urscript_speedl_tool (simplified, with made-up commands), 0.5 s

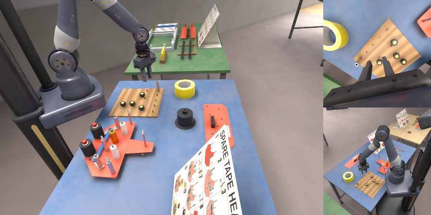R -120 475 886, 0 100 -1, -61 -1 -79, 31. Base. Camera 625, -6 61 79, 100 9 0

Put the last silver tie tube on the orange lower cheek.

speedl(in_tool([-0.042, -0.181, 0.069, 0.00, 0.00, 0.00]), a=5)
rq_move(183)
set_base([0.000, 0.000, 0.000])
